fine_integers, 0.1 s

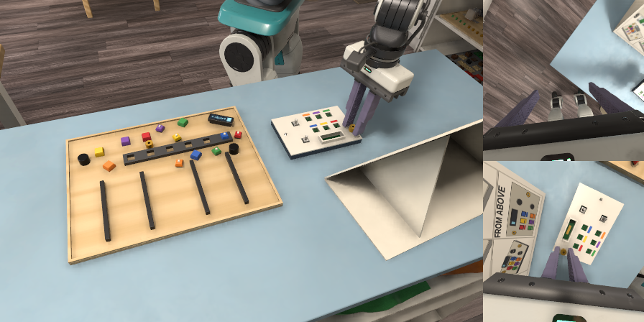R 351 -426 37, -1 0 -100, -84 55 1, 21. L 441 0 234, 0 0 -100, 0 -100 0, 128. Base. Camera 342 -1037 552, -25 60 -76, 91 41 3
35058,-42646,3695,14904,-27606,-74,2093,44090,-24,23399,31413,19,0,12800,0,0,0

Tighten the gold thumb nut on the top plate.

35058,-42631,3691,14944,-27584,-73,0,44083,-28,23385,31414,18,-3,12800,-26,6,-3
